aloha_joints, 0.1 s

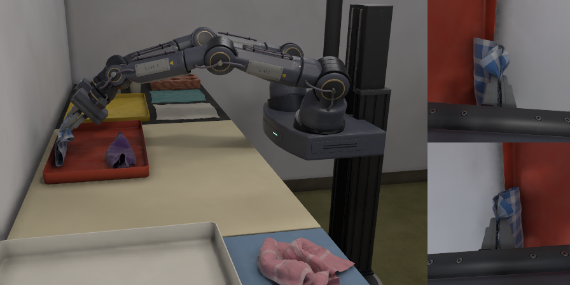R joints -10 80 2 27 -43 34 -62, 848 -85 114, 73 0 -68, -68 0 -73, 3. L joints -12 81 -5 26 -35 33 -63, 848 75 112, 73 0 -68, 68 0 73, 3. Torso joints 487. Base. Camera 677 1540 528, -18 -93 -31, -98 19 0
[-0.212, 1.408, -0.082, 0.453, -0.618, 0.582, -1.093, 0.03, -0.173, 1.392, 0.033, 0.470, -0.750, 0.590, -1.076, 0.03, 0.487, 0.000, 0.000, 0.000]

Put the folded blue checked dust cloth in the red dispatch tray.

[-0.199, 1.428, -0.068, 0.482, -0.602, 0.611, -1.104, 0.00, -0.160, 1.407, 0.038, 0.511, -0.736, 0.614, -1.079, 0.00, 0.487, 0.000, 0.000, 0.000]
